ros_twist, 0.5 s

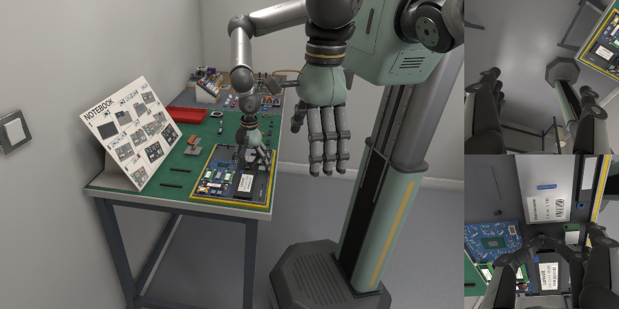R 408 -79 35, 0 0 -100, -94 35 0, 2, tips 0 -9 144, 23 78 145, 0 11 146, -23 78 145. L 396 362 359, 0 0 -100, 1 -100 0, 126, tips 0 76 145, 23 -74 147, 0 -74 147, -23 -74 147. Base. Camera 615 798 620, -14 -84 -52, -99 17 0

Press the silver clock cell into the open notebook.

right_twist: {linear: {x: 0.000, y: 0.000, z: 0.000}, angular: {x: 0.00, y: 0.00, z: 0.00}}
right_gripper: {position: 0.019}
right_thumb: {thumb_x: 0.000, thumb_y: -0.036, thumb_z: 0.007}
right_index: {index_x: 0.000, index_y: 0.045, index_z: -0.029}
right_middle: {middle_x: 0.000, middle_y: 0.035, middle_z: 0.011}
right_ring: {ring_x: 0.000, ring_y: 0.044, ring_z: -0.029}
left_twist: {linear: {x: 0.000, y: 0.000, z: 0.000}, angular: {x: 0.00, y: 0.00, z: 0.00}}
left_gripper: {position: 0.126}
left_thumb: {thumb_x: 0.000, thumb_y: 0.000, thumb_z: 0.000}
left_index: {index_x: 0.000, index_y: 0.000, index_z: 0.000}
left_middle: {middle_x: 0.000, middle_y: 0.000, middle_z: 0.000}
left_ring: {ring_x: 0.000, ring_y: 0.000, ring_z: 0.000}
cmd_vel: {linear: {x: 0.000, y: 0.000}, angular: {z: 0.000}}
